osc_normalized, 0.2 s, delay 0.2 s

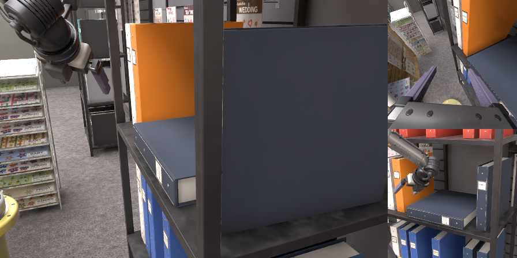R 246 17 1093, 40 71 -57, 76 -61 -23, 80. Camera 71 -668 1217, 51 80 -32, 84 -54 -2

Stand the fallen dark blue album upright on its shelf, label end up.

[-0.038, -0.009, -0.100, -0.128, 0.045, 0.291, -1.00]
